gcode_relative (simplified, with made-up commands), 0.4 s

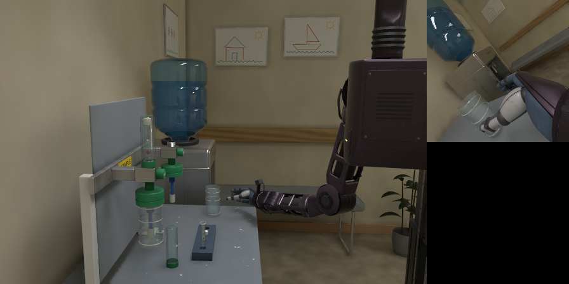R 485 -455 86, 99 0 -17, 0 -100 0, 74, tips 13 -4 104, 18 82 106, 3 83 105, -10 83 102, -23 81 89. Base. Camera 201 869 519, 26 -95 -16, -97 -26 0

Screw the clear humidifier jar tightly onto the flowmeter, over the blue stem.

G91 G1 X7.0 Y-0.2 Z-0.7
M100 (base) -0.2 0.2 0.0
